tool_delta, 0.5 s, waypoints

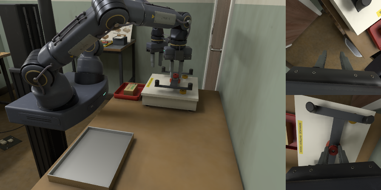R 147 291 833, 0 100 0, 100 0 4, 25. L 78 312 1063, 0 100 0, -85 0 -52, 38. Base. Camera 1254, 0 43 90, 100 -1 0

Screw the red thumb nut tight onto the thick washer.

R499499500500500628475 L500500500 B500500500
